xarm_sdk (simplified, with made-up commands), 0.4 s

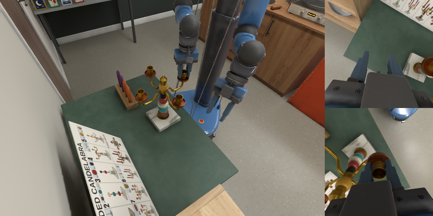R 434 148 1003, 0 0 -100, -84 54 0, 30. L 549 401 1033, 50 4 -87, 9 -100 1, 43. Base. Camera 950 536 1519, -44 -46 -77, -72 69 0
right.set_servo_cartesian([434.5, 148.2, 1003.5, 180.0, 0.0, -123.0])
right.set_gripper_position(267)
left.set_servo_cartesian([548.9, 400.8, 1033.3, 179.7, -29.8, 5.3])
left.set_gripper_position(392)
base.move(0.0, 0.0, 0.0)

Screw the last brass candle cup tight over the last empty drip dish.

right.set_servo_cartesian([434.7, 148.4, 1003.2, 180.0, 0.0, -102.5])
right.set_gripper_position(403)
left.set_servo_cartesian([549.0, 400.8, 1033.2, 179.7, -29.8, 5.3])
